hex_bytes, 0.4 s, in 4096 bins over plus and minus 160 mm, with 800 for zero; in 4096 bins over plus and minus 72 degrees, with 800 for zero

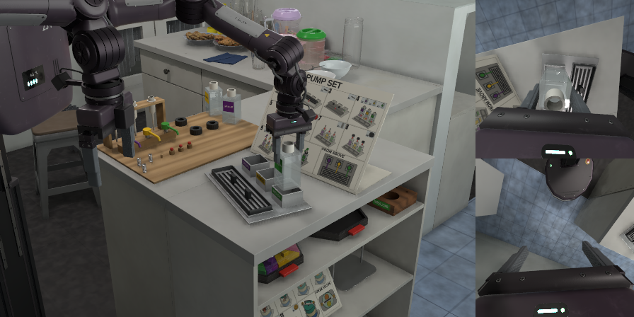R -229 434 894, 0 100 0, 31 0 95, 110. L 124 637 1348, 0 100 0, -92 0 -40, 55. Base. Camera 783, -1 43 90, 100 1 0

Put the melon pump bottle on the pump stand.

8078037FD8008008000008048018937F880A80095F800800800
